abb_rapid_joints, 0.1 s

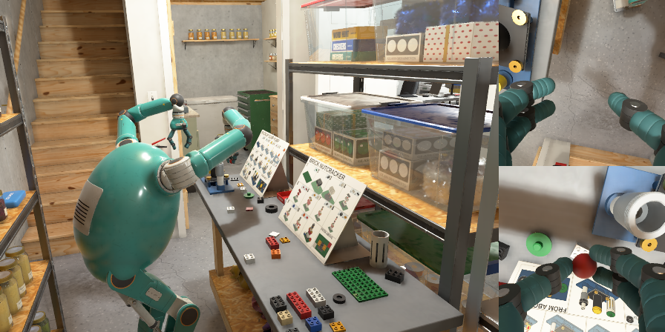R joints 130 30 -74 67 103 -99 -14, 535 49 181, 0 0 -100, 15 99 0, 15, tips 0 -16 145, 12 15 147, -12 17 146. L joints 134 96 -75 118 -59 105 -136, 387 290 243, -1 0 -100, -98 20 1, 48, tips 0 33 145, 12 -32 147, -12 -32 147. Torso joints 385. Base. Camera -605 -1449 683, 62 74 -27, 76 -65 -3
T_ROB_R: MoveAbsJ [130.3,29.8,-73.5,67.1,103.2,-99.4,-14.1], vmax, fine, tool0;
T_ROB_R: g_MoveTo 14.9;
T_ROB_R: Set_thumb [0.0,-16.2,145.3];
T_ROB_R: Set_index [11.5,14.8,146.7];
T_ROB_R: Set_middle [-11.5,16.9,146.3];
T_ROB_L: MoveAbsJ [133.9,96.1,-74.7,118.1,-59.0,104.8,-135.6], vmax, fine, tool0;
T_ROB_L: g_MoveTo 48.3;
T_ROB_L: Set_thumb [0.0,33.0,145.1];
T_ROB_L: Set_index [11.5,-32.2,146.8];
T_ROB_L: Set_middle [-11.5,-32.5,146.6];
Set_torso [384.7];
Set_base [0.0,0.0,0.0];

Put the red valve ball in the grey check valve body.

T_ROB_R: MoveAbsJ [130.2,30.5,-73.4,68.2,103.2,-99.3,-13.7], vmax, fine, tool0;
T_ROB_R: g_MoveTo 0.0;
T_ROB_R: Set_thumb [0.0,-7.3,142.0];
T_ROB_R: Set_index [11.5,7.2,144.0];
T_ROB_R: Set_middle [-11.5,9.8,144.1];
T_ROB_L: MoveAbsJ [134.1,95.8,-74.6,118.4,-58.8,105.0,-134.9], vmax, fine, tool0;
T_ROB_L: g_MoveTo 49.0;
T_ROB_L: Set_thumb [0.0,33.3,145.6];
T_ROB_L: Set_index [11.5,-32.3,146.8];
T_ROB_L: Set_middle [-11.5,-33.4,146.5];
Set_base [6.5,8.1,0.7];
